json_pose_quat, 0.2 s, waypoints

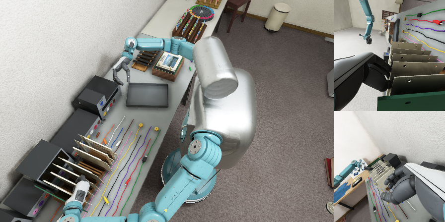R 497 -119 321, -57 74 -36, 82 55 -17, 21, tips 15 29 124, 24 65 125, 7 65 125. L 552 409 190, 63 -27 -73, 19 96 -20, 13, tips 15 -34 124, 24 -62 126, 7 -62 126. Base. Camera 171 536 1110, 7 -55 -83, -98 -21 5
{"right": {"position": [0.497, -0.119, 0.321], "rotation": [0.528, -0.430, -0.704, -0.200], "gripper": 0.021, "thumb": [0.015, 0.029, 0.124], "index": [0.024, 0.065, 0.125], "middle": [0.007, 0.065, 0.125]}, "left": {"position": [0.552, 0.409, 0.190], "rotation": [0.344, 0.052, 0.929, -0.127], "gripper": 0.013, "thumb": [0.015, -0.034, 0.124], "index": [0.024, -0.062, 0.126], "middle": [0.007, -0.062, 0.126]}, "base": [0.000, 0.000, 0.000]}

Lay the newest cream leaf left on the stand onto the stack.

{"left": {"position": [0.552, 0.410, 0.188], "rotation": [0.343, 0.051, 0.929, -0.131], "gripper": 0.004, "thumb": [0.015, -0.038, 0.125], "index": [0.024, -0.056, 0.126], "middle": [0.007, -0.056, 0.126]}}
